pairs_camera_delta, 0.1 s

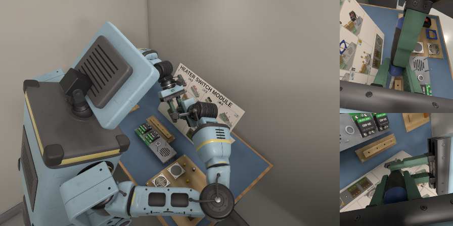R 51 1 1001, -36 3 93, -37 -92 -12, 29. L 41 -2 1027, 35 92 16, -85 38 -36, 27. Base. Camera 973, 4 -64 -76

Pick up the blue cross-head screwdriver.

R: position x=+1 y=+0 z=+0 rotation rx=-0.1 ry=+0.0 rz=+0.1 grip=-29 | L: position x=+0 y=+0 z=+0 rotation rx=-0.4 ry=-0.2 rz=+0.1 grip=+24 | base forward=+0 left=+0 turn_left=+0.0
